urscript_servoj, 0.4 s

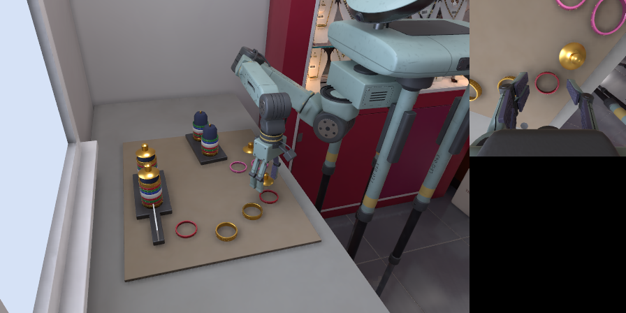R joints 50 109 -70 137 -62 90 -31, 498 121 69, 0 -1 -100, -86 -51 0, 70. Torso joints 615. Base. Camera 811 860 691, -23 -79 -56, -97 25 4
servoj([0.8794, 1.9032, -1.2142, 2.3905, -1.0903, 1.5646, -0.5330])
rq_move(107)
set_torso([0.615])
set_base([0.000, 0.000, 0.0000])

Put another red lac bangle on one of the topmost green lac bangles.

servoj([0.8125, 1.8838, -1.2512, 2.4097, -1.1285, 1.5413, -0.4604])
